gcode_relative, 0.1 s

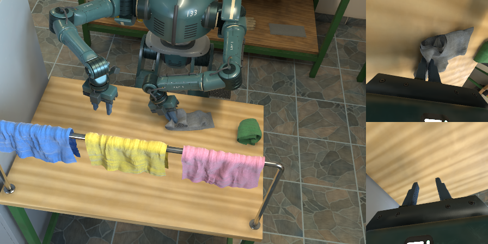R 532 -206 1004, 0 0 -100, 25 97 0, 43. L 397 43 822, 7 47 -88, 13 87 47, 8. Base. Camera 1476 117 2210, -61 -2 -79, -12 99 7

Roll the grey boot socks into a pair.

T2 G91 G1 X-0.1 Y0.3 Z2.1 A-1.0 B0.0 C0.0 S4.9
